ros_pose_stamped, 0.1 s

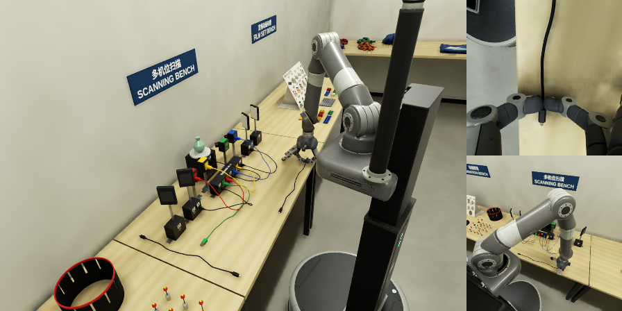R 421 -255 3, 2 1 -100, 97 26 2, 0, tips 0 -15 158, 30 122 159, 0 9 160, -30 123 158. Base. Camera -272 1027 956, 60 -60 -52, -74 -67 -8
pose: {position: {x: 0.4213, y: -0.2552, z: 0.0034}, orientation: {x: 0.609, y: 0.793, z: 0.009, w: 0.003}}
gripper: {position: 0.0000}
thumb: {thumb_x: 0.0000, thumb_y: -0.0145, thumb_z: 0.1576}
index: {index_x: 0.0303, index_y: 0.1223, index_z: 0.1592}
middle: {middle_x: 0.0000, middle_y: 0.0086, middle_z: 0.1600}
ring: {ring_x: -0.0303, ring_y: 0.1232, ring_z: 0.1583}
base: {forward: 0.0000, left: 0.0000, turn_left: 0.000}

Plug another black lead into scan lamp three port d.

pose: {position: {x: 0.4209, y: -0.2558, z: 0.0088}, orientation: {x: 0.609, y: 0.793, z: 0.009, w: 0.003}}
thumb: {thumb_x: 0.0000, thumb_y: -0.0123, thumb_z: 0.1568}
index: {index_x: 0.0303, index_y: 0.1206, index_z: 0.1610}
middle: {middle_x: 0.0000, middle_y: 0.0037, middle_z: 0.1575}
ring: {ring_x: -0.0303, ring_y: 0.1181, ring_z: 0.1624}
base: {forward: 0.0001, left: 0.0000, turn_left: 0.000}
